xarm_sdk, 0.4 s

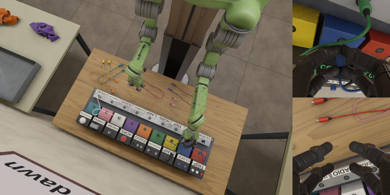R 351 -164 166, 0 0 -100, 34 94 0, 23, tips 18 -20 147, 18 20 147, -18 20 146, -18 -20 147. L 569 288 108, 50 18 -85, -33 94 1, 0, tips 18 3 145, 18 -6 146, -18 -10 146, -18 8 146. Base. Camera 655 36 1237, -23 -10 -97, -39 92 0
right.set_servo_cartesian([350.7, -163.7, 166.4, 179.8, 0.0, 160.1])
right.set_gripper_position(158)
right.move_thumb(18.4, -19.8, 146.6)
right.move_index(18.4, 19.6, 146.6)
right.move_middle(-18.4, 19.9, 146.4)
right.move_ring(-18.4, -20.0, 146.5)
left.set_servo_cartesian([568.8, 287.7, 108.2, 179.5, 31.9, -160.9])
left.set_gripper_position(0)
left.move_thumb(18.4, 3.4, 145.2)
left.move_index(18.4, -5.9, 145.8)
left.move_middle(-18.4, -9.7, 146.2)
left.move_ring(-18.4, 8.2, 146.2)
base.move(0.0, 0.0, 0.0)

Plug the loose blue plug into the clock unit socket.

right.set_servo_cartesian([351.5, -163.9, 166.0, 179.8, 0.0, 160.1])
right.move_thumb(18.4, -19.9, 146.6)
right.move_index(18.4, 19.7, 146.6)
right.move_middle(-18.4, 19.7, 146.3)
right.move_ring(-18.4, -20.3, 146.6)
left.set_servo_cartesian([568.9, 288.1, 104.1, 179.4, 32.0, -160.9])
left.set_gripper_position(1)
left.move_thumb(18.4, -19.8, 130.0)
left.move_index(18.4, 29.6, 120.3)
left.move_middle(-18.4, 26.3, 121.7)
left.move_ring(-18.4, -27.3, 121.7)
base.move(0.0, -0.1, 0.0)
